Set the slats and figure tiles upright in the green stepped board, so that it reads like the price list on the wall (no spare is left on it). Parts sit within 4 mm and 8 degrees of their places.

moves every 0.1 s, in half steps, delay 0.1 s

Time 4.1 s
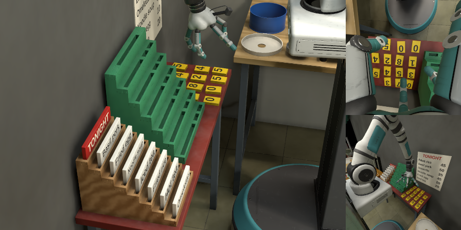C535 R525747705530595503413528459102t500440647i614463629m535547647r466547647l386463629e562600692

R505568589507534496500i499500500m500501500r499501500l501500500
R507568591507532496500
R505568589507532496500
R504570588507534496500i504499496l496499496
R504572585509536495500i504499496l496499496
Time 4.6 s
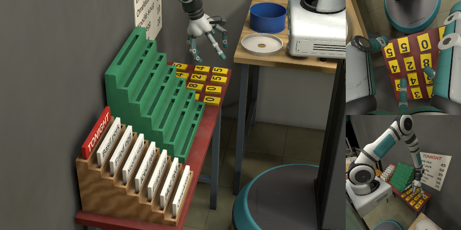C535 R526766730534594498407534490102t500441647i609465633m534548647r465547647l391465633e550616710

R502568574507534496500
R499562558509530498500
R497548538507522499500
R498532521504516499500
R500514508
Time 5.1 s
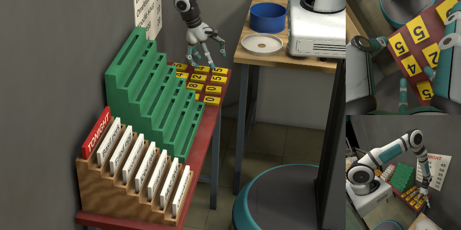C535 R526783746537593493409538517102t500441647i609465632m534548647r465548647l391465632e545634724

R501504501
hold
R501498499
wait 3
R501496499
hold
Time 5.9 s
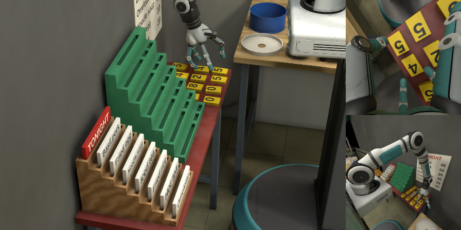C535 R526784746537593493409537519102t500441647i609465632m534548647r465548647l391465632e544636725

hold
hold
R499510501t500503500m498497500r502497500
R494520500499502501500t500507500m496494500r504495500
R494526500t500510500m494492500r506492500
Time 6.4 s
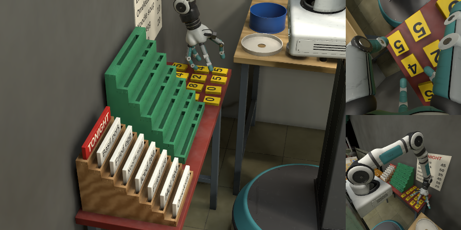C535 R525785746537593493409537519099t500442647i609465632m534547647r466547647l391465632e544637725

R496526501t500511500m494491500r507491500
R497522500t500511500m493491500r507490500
R497514500t500502499i503499497m499498499r501499499l497499497
R500510500t500502499i502499498m499498499r501499499l498499498
R500504500
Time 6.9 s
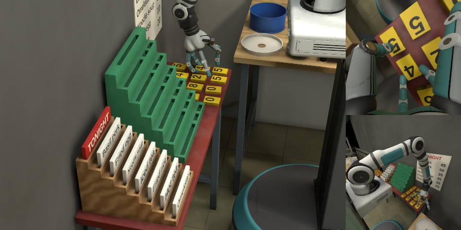C535 R524791746536593492409537520075t500455647i609465632m527536647r473536647l391465632e542643726

R500502500i502499498l498499498
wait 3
R503498500
R504494499l498499498
R504490499i502499498
R504488499
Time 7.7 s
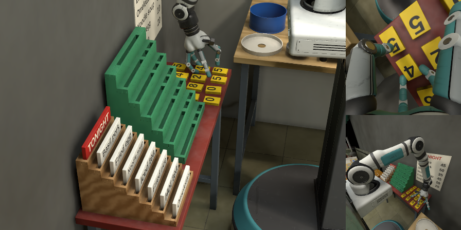C535 R524791746536593492409537520074t500456646i609465633m527536646r473536646l391465633e542643727

R504490499
R504492499
hold
hold
hold
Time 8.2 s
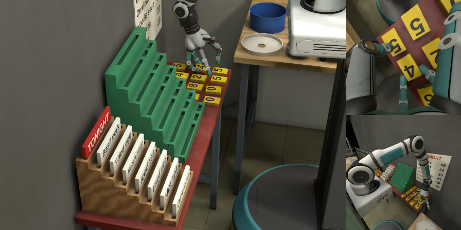C535 R524789746536593492409537520074t500456646i609465633m527536646r473537646l391465633e543641726

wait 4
Rt500502500m498499500r501499500
Rt500504500i500501500m497498500r502498500l500500499
R503492500i498501501r502497500l502501501
R503482497499500501500t500503500i498501502m497497500r503497500l502501502
R497462484497502511500t500503499i499500501m497497499r504497499l501500501
R489444470495504521500t500503499m496497499r504497499
R481434452493504528500
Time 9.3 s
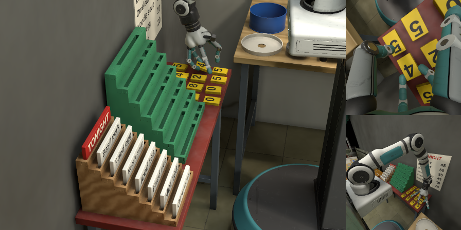C535 R524786745533594491408534520068t500460646i605466637m526534646r473534646l396466637e544637725

R473432438493504531500i499500500
R468432429493504531500l501501500
R467434428493504531500
R465436426493504528500i496501503
R465436426494504527500i494502504l505501503
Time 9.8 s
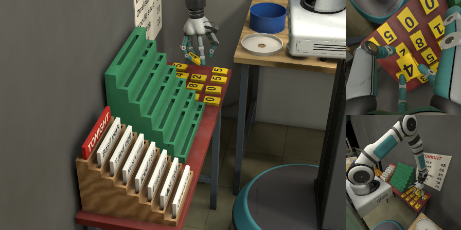C535 R516768728506599485403509522065t500462645i603466637m526532646r473533646l397467637e553616716

R465436426496502525500l505502504
R465436426497502527500i498501501
R463436426499504525500i499501501l503501502
R463436426500504524500
R464436425503502524500l501500500
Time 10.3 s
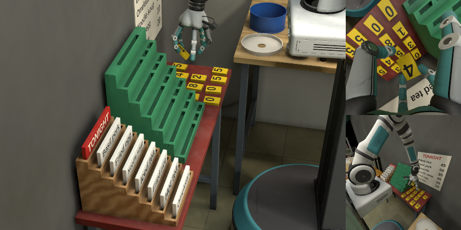C535 R505751708482597483404487525065t500462645i598468640m526532646r473533646l401468640e563601702

R465438426507502523500i499500500
R465440429510502523500
R464442430510502523500
R461442427514504525500
R460444426516504526500
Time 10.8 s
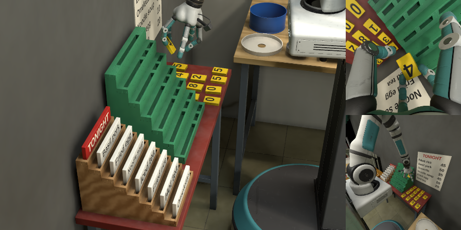C535 R494735688461592492410465525065t500462645i597469641m526532646r473533646l403468641e574592687

R457450426516502529500
R454460428517504531500
R456476437517506528500
R461490451514506522500
R472500472512504516500
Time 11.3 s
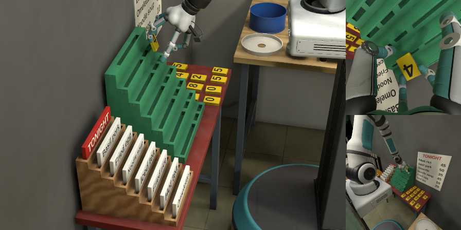C535 R482724670439579508423439521065t500462645i597468641m526532646r473533646l402468641e577591676

R484506485509504510500
R495506494
hold
R503498503500500500500
hold
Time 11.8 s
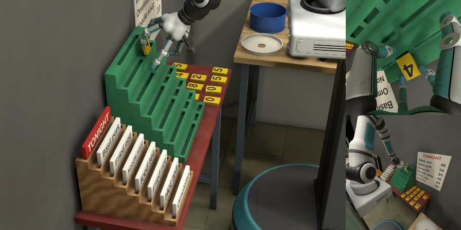C535 R477725665434573515429432519065t500462645i597468641m526532646r473533646l402468641e572594671

hold
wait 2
R503498503
R504498504
hold
hold
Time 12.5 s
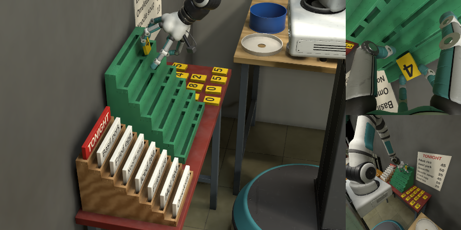C535 R477725666434573515429432518065t500462645i597468641m526532646r473533646l402468641e572594671

hold
R496500504501502499500
R490504507502502496500
R490508507
R494508505
R494504505
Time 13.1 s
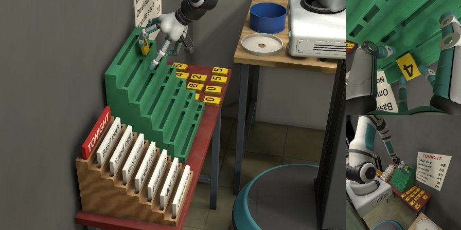C535 R475727666436575516428434519065t500462645i597468641m526532646r473533646l402468641e570595671

R493500504
R494502503
R500504503m497499500
R511506501
R523508498
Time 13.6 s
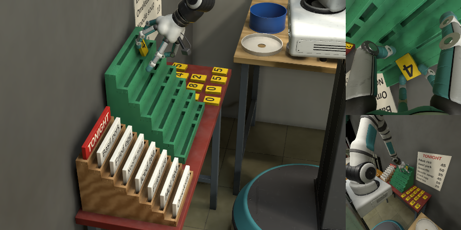C535 R473728667435575516428433519065t500462645i597468641m526532646r473533646l402468641e568596671

R520510498
R513510499
R508510500
R506506500
hold
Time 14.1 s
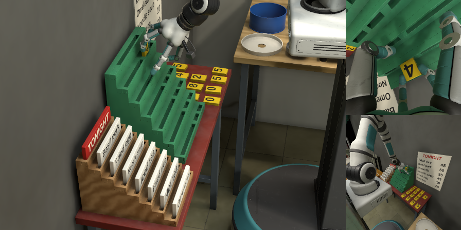C535 R477731666435575516428433519065t500462645i597468641m526532646r473533646l402468641e567597670

hold
hold
hold
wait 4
Rt500497501i515495488m498501500r503500501l485495489
Rm497501500
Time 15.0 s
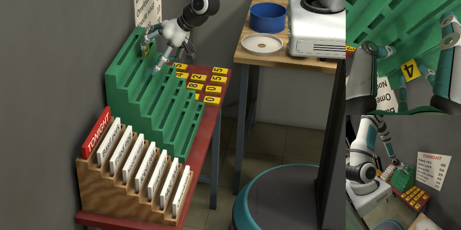C535 R477732666435575516428433519065t500462645i598468640m526532646r474533646l402468640e567597670

hold
Rr504499500
R504500502t500497501m498503500r503502500
R513500499t500494501m500506500r501505500
R521498497t500491501m502510500r498509500
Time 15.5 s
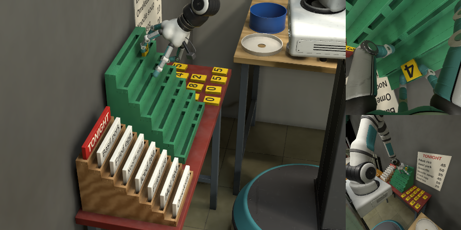C535 R477732666435575516428433519070t500458647i612464629m527535647r474535647l388464630e567597670

R529496496t500489500m505512499r496511499
R534496496t500488500m507514499r493513499
R537494496499500499500t500490499m507508499r493509499
R538496500496502493500m504502500r495503500
R541510522494502481500r498499500
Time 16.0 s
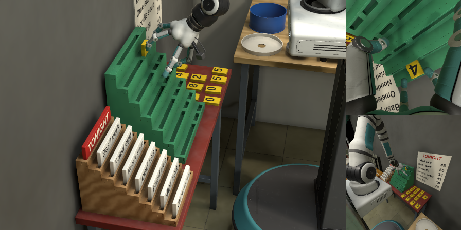C535 R485731664436575516427434519102t500442647i612464629m534550646r467549646l388464630e571595670

R545526543491500473500
R549538561487498468500
R552546569486496467500i501500500
R553550573484496471500
R553552573484496474500i499500501
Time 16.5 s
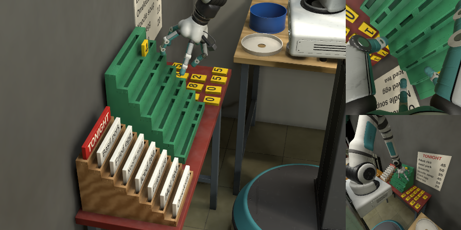C535 R498741678458590507413458523102t500441646i613463628m535548646r465548647l388464630e572593677

R557556575484494477500i500500501
R556556574483494478500
R556558571481496482500
R557558569484496485500
R559560568484496488500
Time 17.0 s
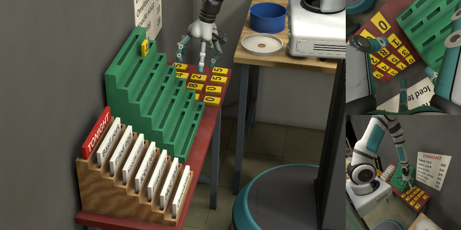C535 R513756696477597490405480524102t500441646i613463629m535548646r465548647l388464630e564599693

R561560564483496491500
R559562560486498494500
R557564557487500495500
R549560548487500498500
R538554536490500501500
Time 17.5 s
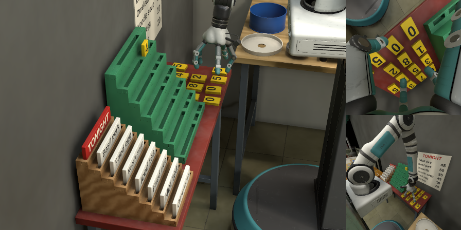C535 R528773712484595475403490524102t500441646i613463629m535548646r465548647l388464630e557612715

R526540523494500503500
R514528512497500503500
R505514506499500501500
hold
hold
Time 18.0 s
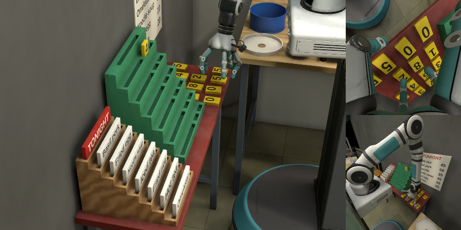C535 R533781717482594470404489524102t500441646i613463629m535548646r465548647l388464630e555622727

hold
hold
R501498499
hold
R500498497
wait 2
R503500500
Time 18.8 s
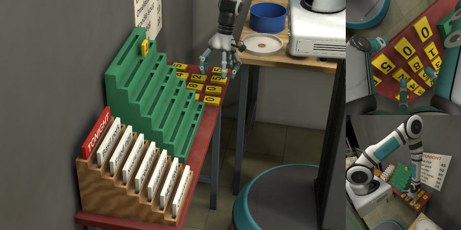C535 R532781716482594470404489524102t500441646i613463629m535548646r465548647l388464630e555621726

R503502500
R503514500
R503526503
R503528503
R501522501
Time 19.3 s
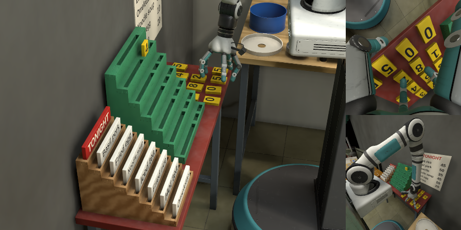C535 R533785716482594470404489524102t500441646i613463629m535548646r465548647l388464630e554624728

R496512501
R489504502
R477500507
R468498510
R468498510
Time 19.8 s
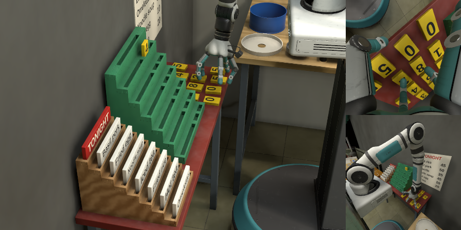C535 R529788718482594470404489524102t500441646i613463629m535548646r465548647l388463630e551628729

R473498509
R480500505
R489498502
R500494500
R506486500
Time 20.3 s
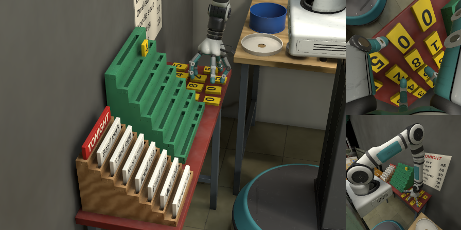C535 R523788719482594470404489524102t500441646i613463629m535548646r465548647l388463630e550629727

R508480500499500499500
R506478503499498496500
R505484512499498490500
R506492522502496485500
R510498532502496482500
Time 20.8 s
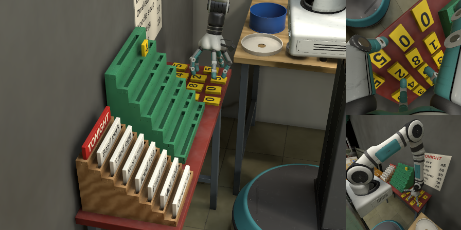C535 R525784721488594470403495523102t500441646i613463629m535548646r465548647l388463630e552625726

R508498536504496480500
R511498539505496479500
R512498540508496476500
R518498543510498472500
R519498545511498468500
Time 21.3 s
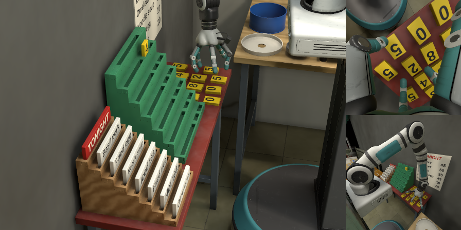C535 R528783731508596474403513520102t500441646i613463629m535548646r465548647l388463630e551627727

R520500546513496467500
R518500543513496467500
R515500535513498469500
R512500525514498474500
R506500513511498482500
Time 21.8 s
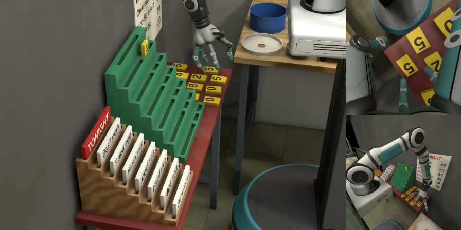C535 R533784743535592485410538521102t500441646i613463629m535548646r465548647l388463630e548633728

R504500504506498489500
R503498500503498494500
hold
hold
hold
R499510501500498500500t500504500m498497500r502497500
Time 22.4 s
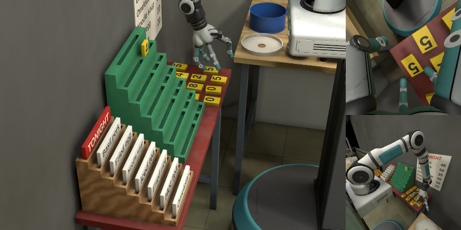C535 R534783744542590490413544521102t500441646i613463629m535548646r465548647l388463630e545636727

R497520500500494500500t500507500m496494500r504494500
R497524500500494500500t500510500m494491500r506492500
R496524501500494500500t500511500m493490500r507491500
R497520500t500511500m493490500r507490500
R499514499t500501500i499500501m500499500r501499500
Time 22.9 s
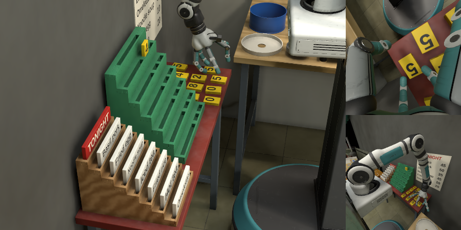C535 R533789744543590491412544517084t500451646i613463629m529540646r471541647l388463630e543640727

R500508500t500499500i498501502m500501500r500499500l501500500
Rt500498500i497501502m500502500r500501500l501500501
R501502499t500502500i498501502m499500500r501500500
Ri498500501l502501502
Ri499500501m499500500l501501501
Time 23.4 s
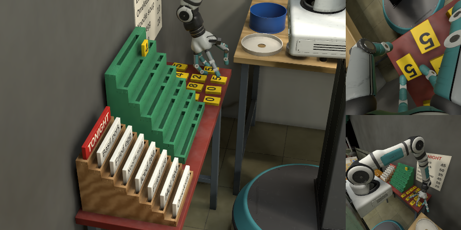C535 R532791744543590491412544517076t500454646i610464631m528536646r473536646l388463630e542642727

R503500500
R504496499l501500500
R506490497l501500501
R507484499m499500500r501500500
R507482499
R510482499l500500499
